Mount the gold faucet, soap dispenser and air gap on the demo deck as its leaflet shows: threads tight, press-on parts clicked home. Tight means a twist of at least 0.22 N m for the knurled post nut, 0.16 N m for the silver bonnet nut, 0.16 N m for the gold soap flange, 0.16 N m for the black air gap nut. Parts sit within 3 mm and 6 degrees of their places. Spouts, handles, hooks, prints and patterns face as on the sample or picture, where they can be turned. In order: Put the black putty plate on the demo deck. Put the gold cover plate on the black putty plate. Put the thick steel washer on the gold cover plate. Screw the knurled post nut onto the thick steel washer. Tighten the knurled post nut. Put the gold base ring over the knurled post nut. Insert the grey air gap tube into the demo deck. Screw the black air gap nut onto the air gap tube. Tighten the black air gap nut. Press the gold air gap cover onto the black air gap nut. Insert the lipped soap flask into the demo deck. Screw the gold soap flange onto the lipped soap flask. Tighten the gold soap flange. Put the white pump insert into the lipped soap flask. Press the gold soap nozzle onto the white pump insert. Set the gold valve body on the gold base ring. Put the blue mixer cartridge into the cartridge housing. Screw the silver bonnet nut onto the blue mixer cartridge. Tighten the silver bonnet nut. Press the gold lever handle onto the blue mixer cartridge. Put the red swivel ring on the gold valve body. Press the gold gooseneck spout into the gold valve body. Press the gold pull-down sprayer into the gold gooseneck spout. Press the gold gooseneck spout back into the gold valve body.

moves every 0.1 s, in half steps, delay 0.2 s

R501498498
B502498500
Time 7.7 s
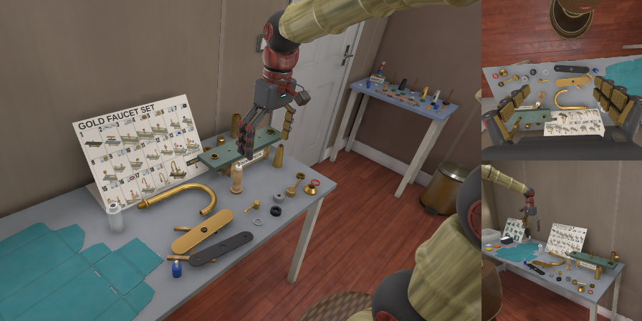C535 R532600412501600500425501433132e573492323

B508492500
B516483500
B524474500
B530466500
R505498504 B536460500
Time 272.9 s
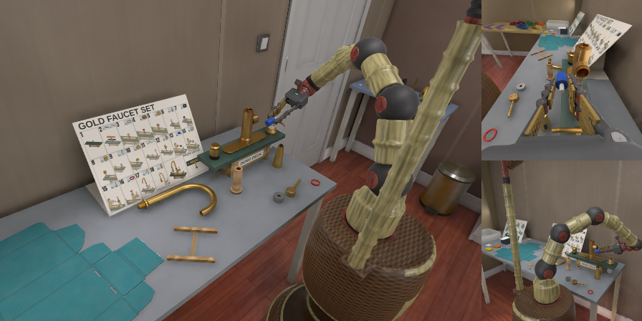C535 R558646552432534435430496571026e620565509

R456500513486502507500
R467500502492502504500
R483500496496502502500
hold
hold
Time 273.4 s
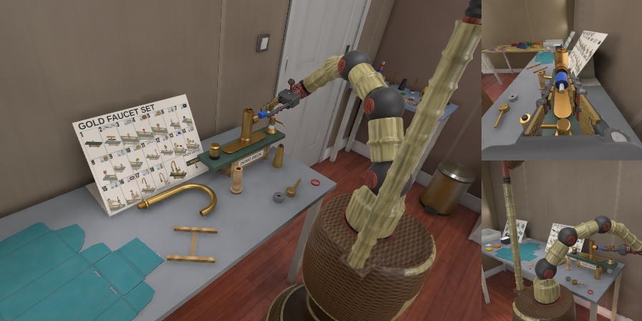C535 R550647557429523433431500573026e616574516

hold
hold
hold
R500496497
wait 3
R498496496
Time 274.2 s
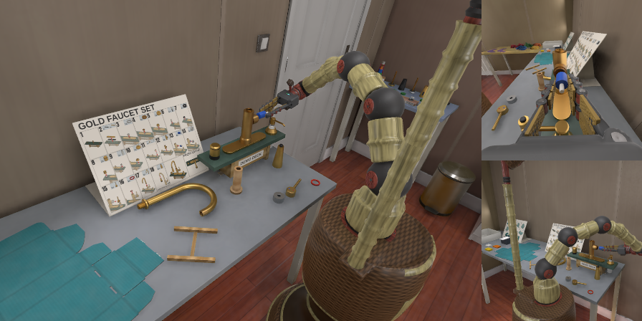C535 R550647557429522433432500573026e616574516

R497496495
hold
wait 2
R495496488
R488496480501498498500
R484496476503498497500
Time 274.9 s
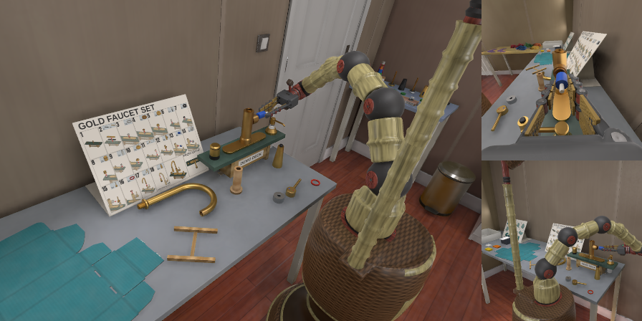C535 R549647557429522433432500573026e616574516

R484498479
R481498476
R474498468
R467496462
R462494458
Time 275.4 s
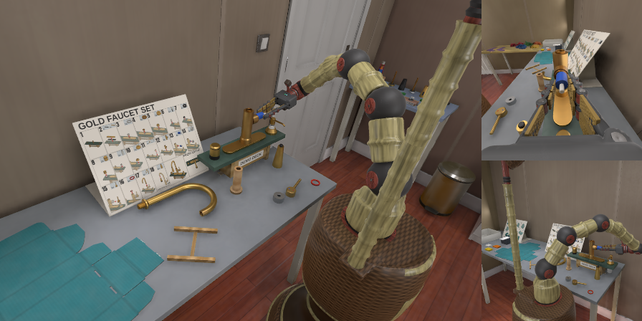C535 R547647554429524434432500573026e614571513

R459492458
R462492461499496502500
hold
hold
hold
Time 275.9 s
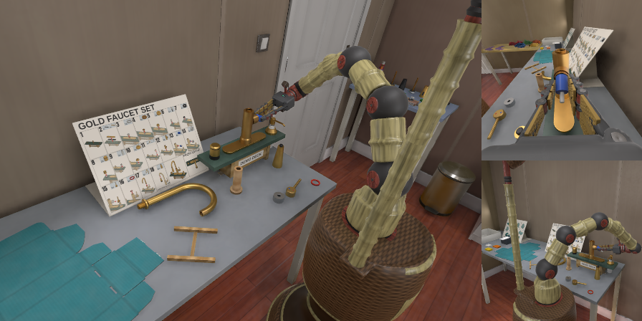C535 R544648550430526434432501573027e613569510

R475486477
R472486474
hold
hold
hold
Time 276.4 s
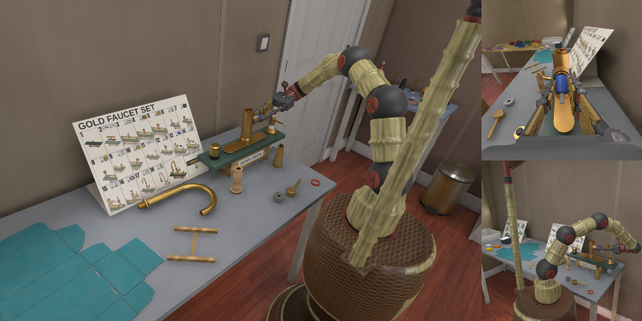C535 R544648550430526434432501573027e612568510

hold
R474486475
R475486474
R475486474
hold
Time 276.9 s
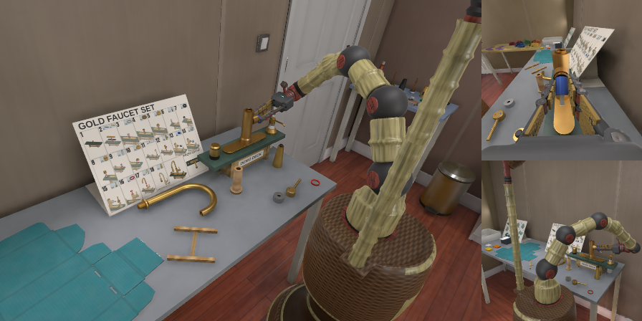C535 R543648549430527434431502573027e612568510

hold
R473486473
R472486471
hold
R473488473
hold
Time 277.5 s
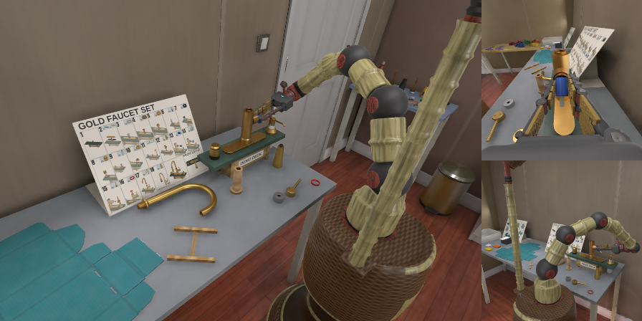C535 R542648549430526434432502573026e612568509

hold
R470488470
R469488469
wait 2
R476488475
R484490484499498504500
R495490493
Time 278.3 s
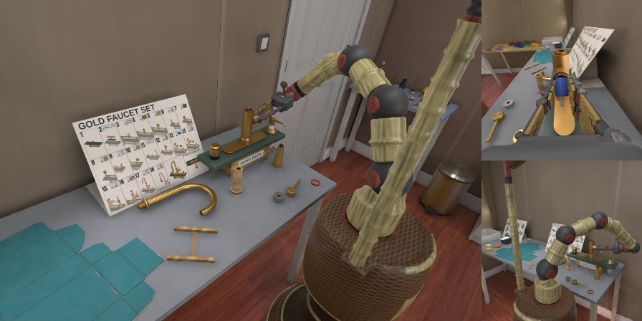C535 R542648549430526434432502573026e612568509

R506492505500498503500
R516492516
R526492525500500500500
R530498527
R522500518
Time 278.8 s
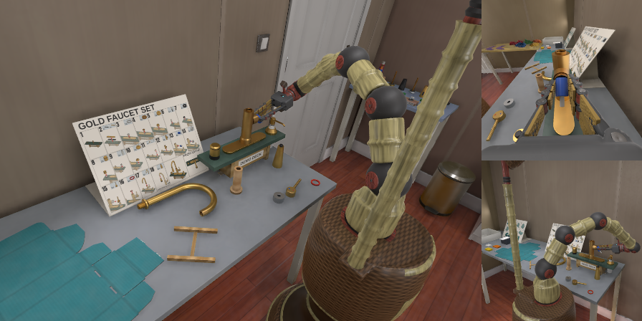C535 R544648551430526433431501572026e613570512

hold
hold
hold
hold
R501496498
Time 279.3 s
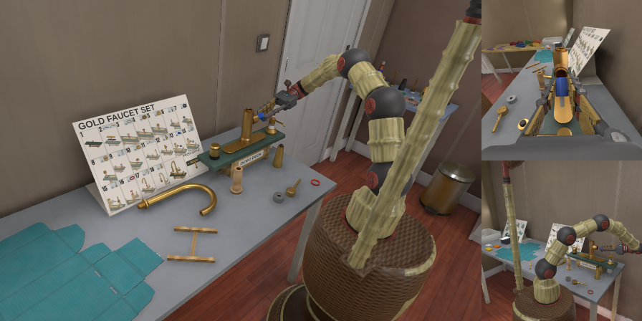C535 R547648554430526434432502573026e615571513

hold
hold
hold
R505496497504500501500
R511496493510498503500
R520496491518496507500
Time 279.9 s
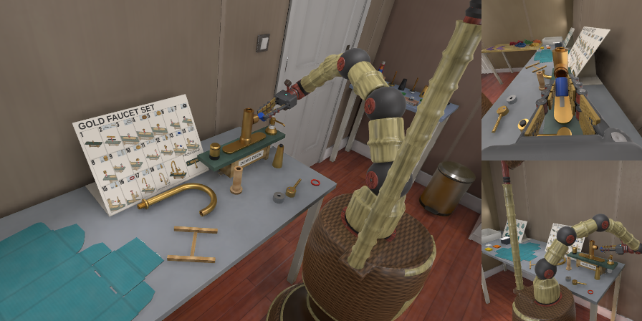C535 R548648554430527434432501573026e615571513

R526498485527494512500
R529500480533492514500
R526504475534492515500
R521506471536490517500
R516508469536490517500
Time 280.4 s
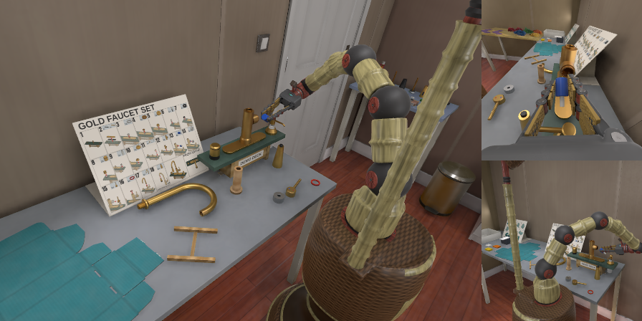C535 R553649551430533437429481568026e618565508

R510508466537490515500
R507510464537488515500
R504508464537488515500
R502510466536488517500
R500506469536488517500
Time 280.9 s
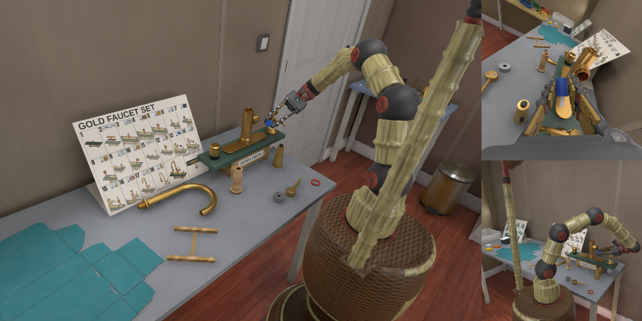C535 R556652542430544443429449548026e620558499

R496506471536486517500
R495504472537486515500
R495502475535486514500
R494500476535486514500
R492500478535486514500
